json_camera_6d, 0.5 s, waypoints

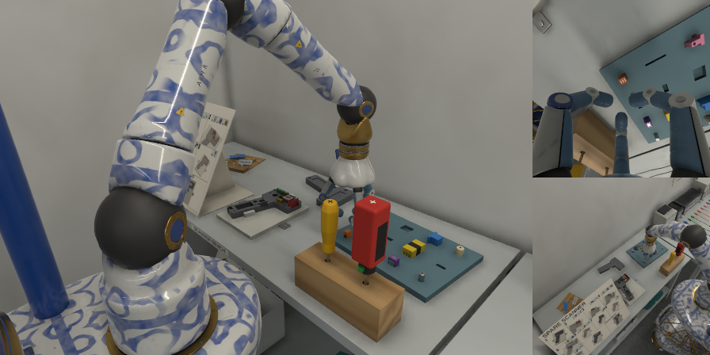R 183 88 816, 4 90 43, 91 14 -38, 25, tips 0 -21 132, 18 10 132, -18 10 132. Base. Camera 1303, -5 -91 -42
{"arm": {"position": [0.183, 0.088, 0.816], "rotation": [0.407, -0.405, 0.819, 0.913, 0.139, -0.384], "gripper": 0.025, "thumb": [0.000, -0.021, 0.132], "index": [0.018, 0.010, 0.132], "middle": [-0.018, 0.010, 0.132]}, "base": [0.000, 0.000, 0.000]}

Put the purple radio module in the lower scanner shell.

{"arm": {"position": [0.252, 0.134, 0.749], "rotation": [0.794, -0.287, 0.535, 0.606, 0.308, -0.733], "gripper": 0.026, "thumb": [0.000, -0.021, 0.133], "index": [0.019, 0.010, 0.133], "middle": [-0.019, 0.010, 0.132]}, "base": [0.000, 0.000, 0.000]}
